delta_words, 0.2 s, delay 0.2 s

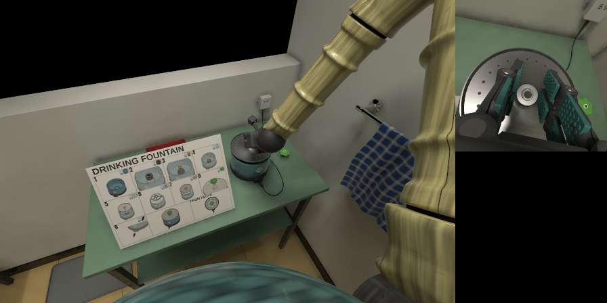R 97 568 610, -13 69 72, 98 0 18, 31. Base. Head -13 46. Camera 1536, 0 72 69, 100 0 0

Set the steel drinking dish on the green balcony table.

R right 36 up 50 near 11 cw 3 close 10
